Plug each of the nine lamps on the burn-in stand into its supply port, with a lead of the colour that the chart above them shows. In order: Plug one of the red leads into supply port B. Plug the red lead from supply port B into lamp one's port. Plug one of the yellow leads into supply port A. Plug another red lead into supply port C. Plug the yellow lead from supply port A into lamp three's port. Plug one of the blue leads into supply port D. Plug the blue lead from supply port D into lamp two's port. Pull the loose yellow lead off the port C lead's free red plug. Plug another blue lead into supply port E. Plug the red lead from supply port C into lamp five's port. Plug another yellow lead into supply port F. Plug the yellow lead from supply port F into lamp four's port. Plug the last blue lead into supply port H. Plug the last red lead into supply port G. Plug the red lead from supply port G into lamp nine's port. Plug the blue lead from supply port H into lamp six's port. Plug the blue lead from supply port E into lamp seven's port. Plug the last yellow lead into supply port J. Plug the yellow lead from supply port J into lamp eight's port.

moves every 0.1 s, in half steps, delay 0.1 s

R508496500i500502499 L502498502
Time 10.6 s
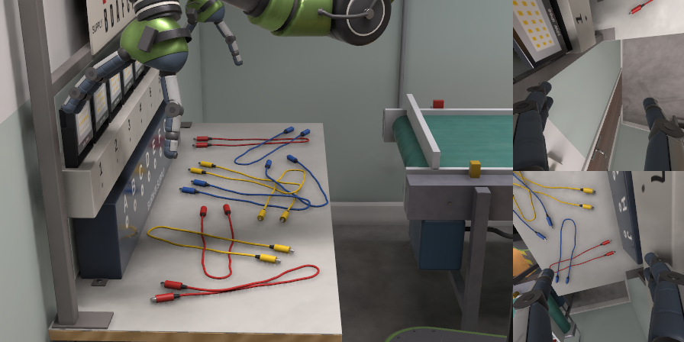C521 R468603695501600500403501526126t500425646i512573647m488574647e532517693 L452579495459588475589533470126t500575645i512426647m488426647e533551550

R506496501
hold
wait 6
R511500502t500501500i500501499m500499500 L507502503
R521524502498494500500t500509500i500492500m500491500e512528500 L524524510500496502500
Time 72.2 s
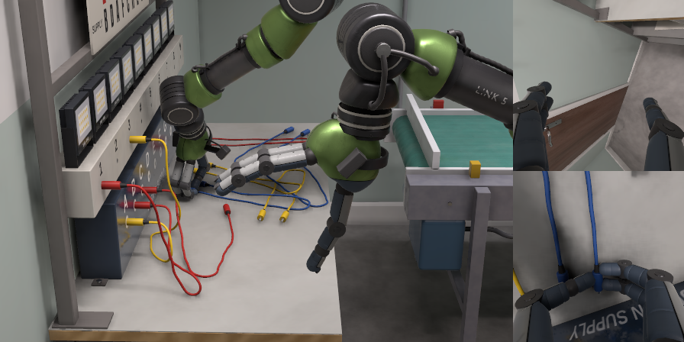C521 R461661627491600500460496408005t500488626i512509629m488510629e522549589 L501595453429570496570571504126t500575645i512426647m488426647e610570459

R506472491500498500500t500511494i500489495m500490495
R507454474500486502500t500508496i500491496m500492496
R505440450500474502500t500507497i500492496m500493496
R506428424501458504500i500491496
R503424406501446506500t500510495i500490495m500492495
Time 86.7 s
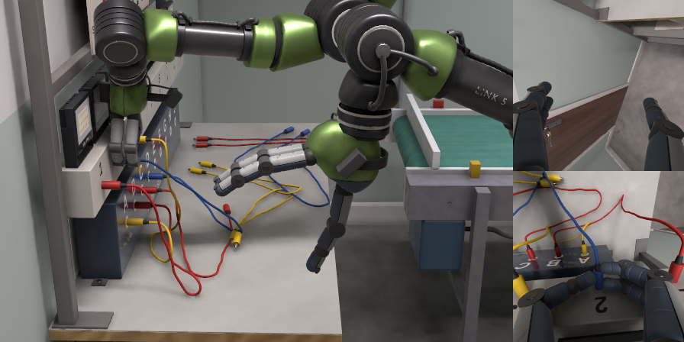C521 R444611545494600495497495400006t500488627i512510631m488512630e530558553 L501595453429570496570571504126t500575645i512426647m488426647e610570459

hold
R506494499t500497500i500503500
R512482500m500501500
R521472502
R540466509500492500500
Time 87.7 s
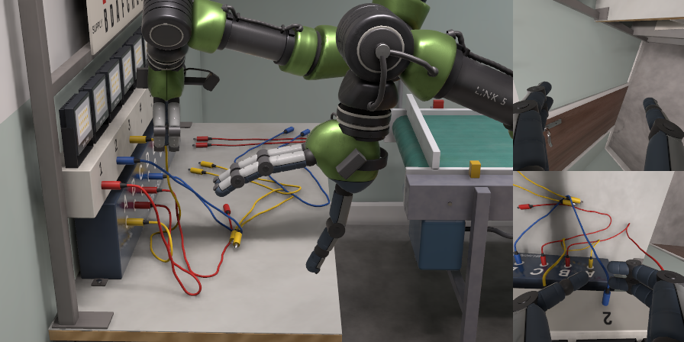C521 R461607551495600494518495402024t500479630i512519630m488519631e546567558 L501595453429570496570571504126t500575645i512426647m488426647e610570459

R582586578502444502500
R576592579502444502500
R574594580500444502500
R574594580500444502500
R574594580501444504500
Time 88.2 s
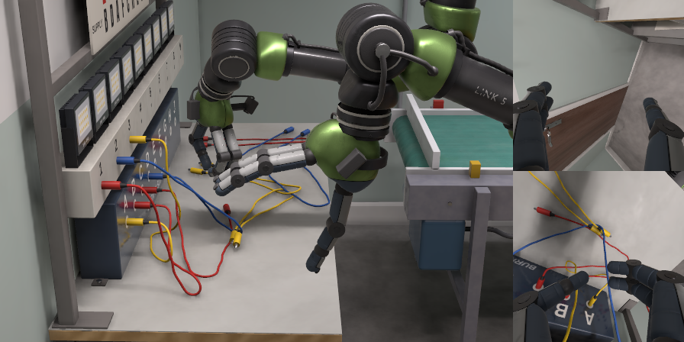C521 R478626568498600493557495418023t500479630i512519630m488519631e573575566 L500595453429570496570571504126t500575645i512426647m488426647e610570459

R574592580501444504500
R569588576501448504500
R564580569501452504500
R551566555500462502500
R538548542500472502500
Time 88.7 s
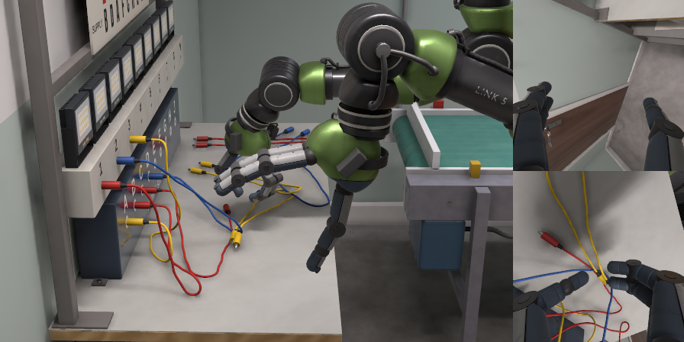C521 R492644583499600492583496444023t500479630i512519630m488519631e591575566 L501595453429570496570571504126t500575645i512426647m488426647e610570459

R523528524500484502500
R510512510500492502500
hold
hold
hold
R503510504
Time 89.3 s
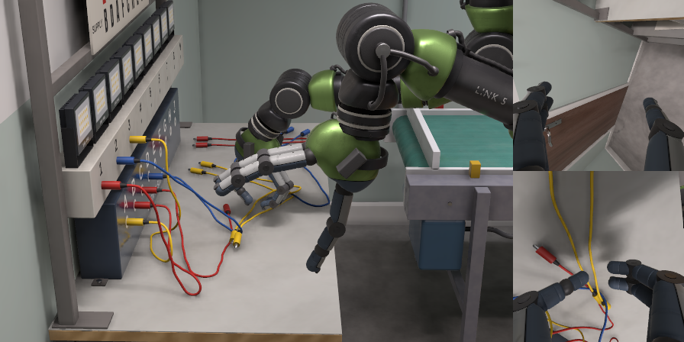C521 R496651589499600492589497455023t500479630i512519630m488519631e594575565 L501595453429570496570571504126t500575645i512426647m488426647e610570459

R503520506
R504530509500502498500
R503532507
R503528506
R502524502
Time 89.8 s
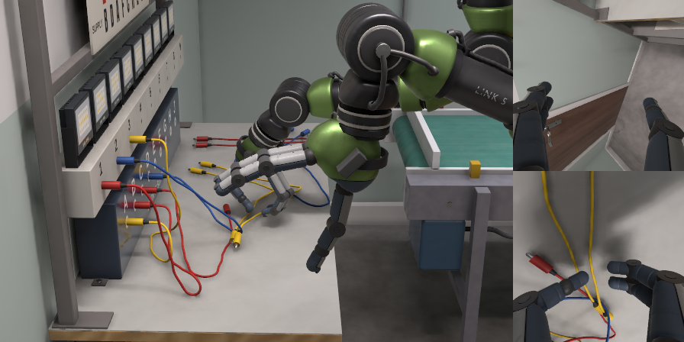C521 R497656590500600491589496455023t500479630i512519630m488519631e593575565 L501595453429570496570571504126t500575645i512426647m488426647e610570459

R502522502
R502520500t500505500i500496500m500496500
R502516500i500495500m500495500
R500510500t500506500i500495500m500495500
R504510499t500505500i500495500m500495500
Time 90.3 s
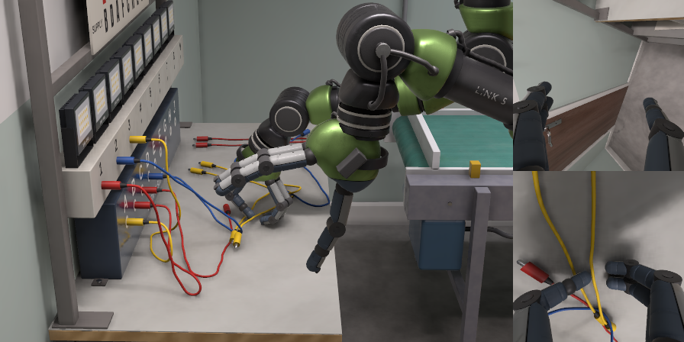C521 R496660591499600492589497455016t500483629i512516631m488516631e591575565 L501595453429570496570571504126t500575645i512426647m488426647e610570459

Rt500505500i500495500m500495500
Rt500505500i500495500m500495500
Ri500495500m500495500
Rt500504501i500495500m500495500
Rt500504501i500495500m500495500
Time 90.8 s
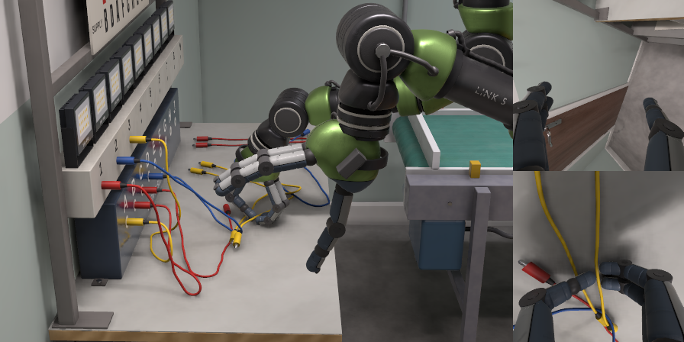C521 R496660591499600492589497455004t500488628i512509631m488509631e591575566 L501595453429570496570571504126t500575645i512426647m488426647e610570459

Rt500504501i500495500m500495500
Rt500504501i500495500m500494500
R509508496t500505500i500494499m500494499
Rt500503498i500497498m500496498
Rt500510493i500492494m500492494
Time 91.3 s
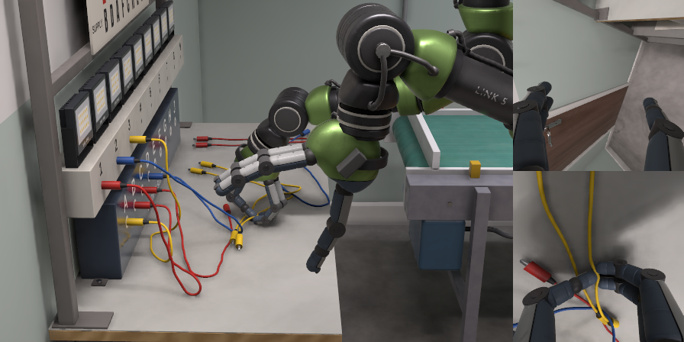C521 R496660591499600492589497455000t500490630i512505632m488505632e591575566 L501595453429570496570571504126t500575645i512426647m488426647e610570459

Rt500516489i500488492m500487491
Rt500517489i500487492m500487491
hold
R504498499500502500500t500513491
R507484503
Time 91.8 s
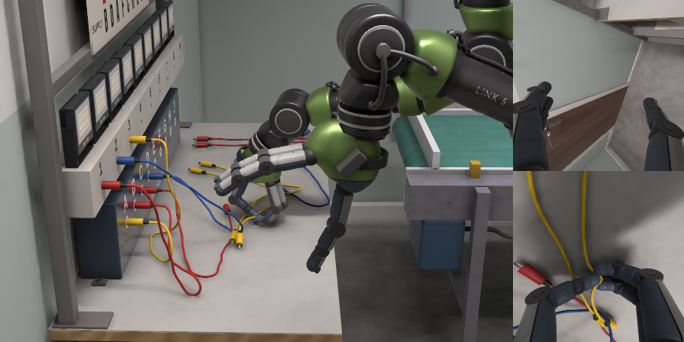C521 R497661591499600492589497455000t500494627i512502629m488502630e591575565 L501595453429570496570571504126t500575645i512426647m488426647e610570459

R510470510504506497500
R512458518507514497500
R521454525511522494500
R533456524513526492500
R551462521512526490500
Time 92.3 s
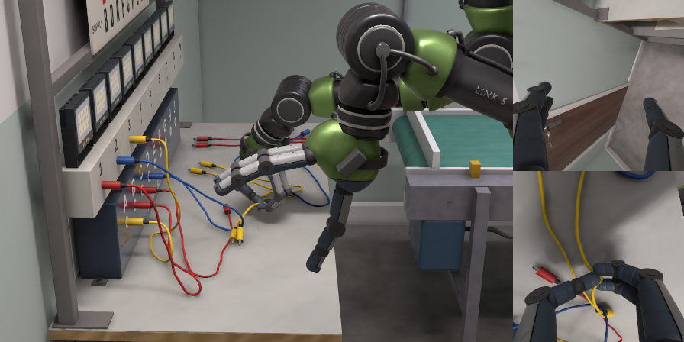C521 R499654594501600496584497446000t500494627i512502629m488502630e593575565 L501595453429570496570571504126t500575645i512426647m488426647e610570459

R568472514512526490500
R582484505512524490500
R592496491510524490500
R594502482509524492500
R595506476509524492500
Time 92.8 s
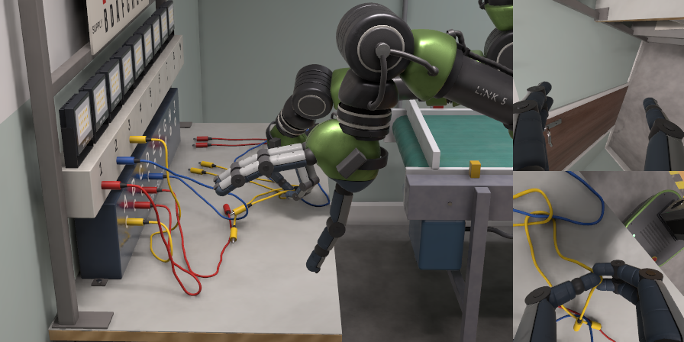C521 R515649596508600503572496431000t500494627i512502629m488502630e604573563 L501595453429570496570571504126t500575645i512426647m488426647e610570459

R588514479509522492500
R571528491506518491500
R543536504505512493500
R514540518505504493500
R494534522
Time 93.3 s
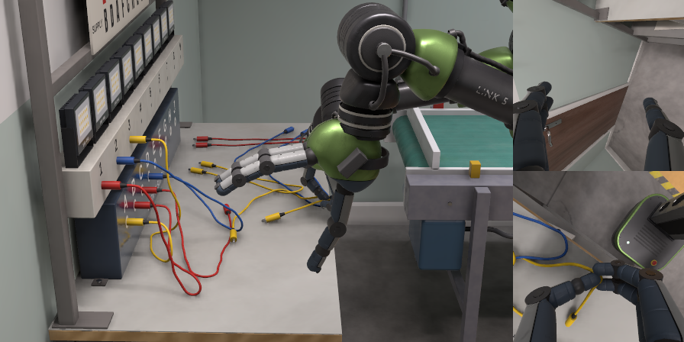C521 R531654594514599507562497422000t500494627i512502629m488502630e614570563 L501595453429570496570571504126t500575645i512426647m488426647e610570459

R491522516
hold
hold
hold
hold
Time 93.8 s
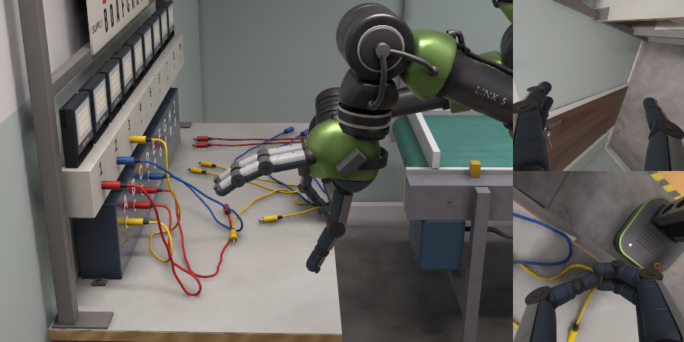C521 R530658596516598508562496422000t500494627i512502629m488502630e611571562 L501595453429570496570571504126t500575645i512426647m488426647e610570459

R502500500
R514500501502500498500
R529500503502502498500
R543502504503502495500
R552502504505504495500
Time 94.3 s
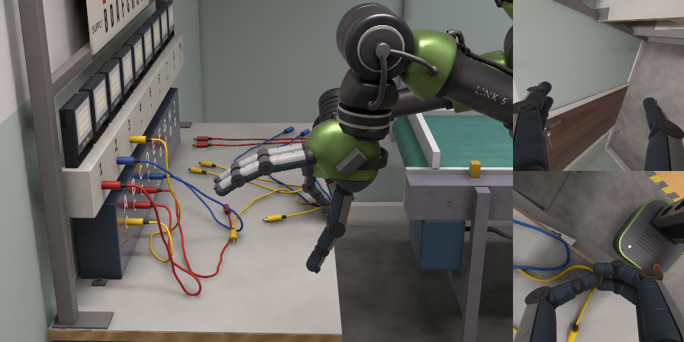C521 R532658596517598509562496422000t500494627i512502629m488502630e612571562 L501595453429570496570571504126t500575645i512426647m488426647e610570459

R552502504505504493500
R545502504505504493500i500490494m500489493
R529502503t500506495i500496497m500496496
Rt500495500i500508500m500508499
Rt500486502i500516501m500513500
